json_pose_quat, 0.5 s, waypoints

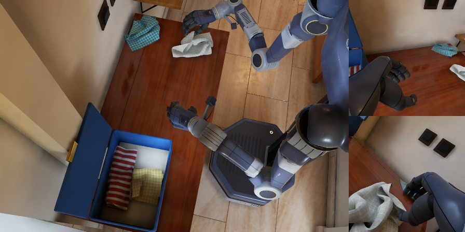R 511 -330 53, 49 31 -82, 70 43 57, 38, tips 15 20 125, 21 73 125, 4 73 125, -12 74 121, -27 76 109. L 450 98 185, 0 -64 -77, -100 0 0, 42, tips 15 -18 124, 21 -75 125, 4 -76 125, -13 -76 122, -28 -77 109. Base. Camera 401 558 1233, 7 -37 -93, -97 -23 2
{"right": {"position": [0.511, -0.330, 0.053], "rotation": [0.144, 0.465, 0.833, 0.265], "gripper": 0.038, "thumb": [0.015, 0.020, 0.125], "index": [0.021, 0.073, 0.125], "middle": [0.004, 0.073, 0.125], "ring": [-0.012, 0.074, 0.121], "little": [-0.027, 0.076, 0.109]}, "left": {"position": [0.450, 0.098, 0.185], "rotation": [0.242, 0.666, -0.664, 0.240], "gripper": 0.042, "thumb": [0.015, -0.018, 0.124], "index": [0.021, -0.075, 0.125], "middle": [0.004, -0.076, 0.125], "ring": [-0.013, -0.076, 0.122], "little": [-0.028, -0.077, 0.109]}, "base": [0.000, 0.000, 0.000]}

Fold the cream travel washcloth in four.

{"right": {"position": [0.507, -0.333, 0.050], "gripper": 0.022, "thumb": [0.015, 0.029, 0.125], "index": [0.021, 0.065, 0.125], "middle": [0.004, 0.064, 0.125], "ring": [-0.012, 0.065, 0.121], "little": [-0.027, 0.068, 0.109]}, "left": {"thumb": [0.015, -0.019, 0.124], "ring": [-0.013, -0.075, 0.122]}}
